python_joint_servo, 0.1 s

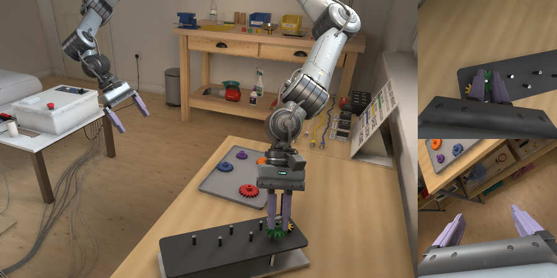R joints 45 19 -70 73 -67 -9 -140, 411 15 126, -21 50 -84, 97 1 -24, 94. L joints 7 52 -18 70 -30 -35 -94, 496 608 103, 42 30 -86, 58 -81 0, 17. Torso joints 552. Base. Camera 980 816 573, -68 -56 -47, -65 76 2
right.servo_j([0.787, 0.334, -1.219, 1.270, -1.173, -0.149, -2.443])
right.gripper.move(0.094)
left.servo_j([0.124, 0.913, -0.318, 1.213, -0.521, -0.616, -1.636])
left.gripper.move(0.017)
torso.move(0.552)
base.move(0.000, 0.000, 0.000)

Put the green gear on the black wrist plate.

right.servo_j([0.787, 0.334, -1.219, 1.271, -1.173, -0.149, -2.443])
left.servo_j([0.126, 0.906, -0.328, 1.199, -0.506, -0.609, -1.645])
left.gripper.move(0.000)
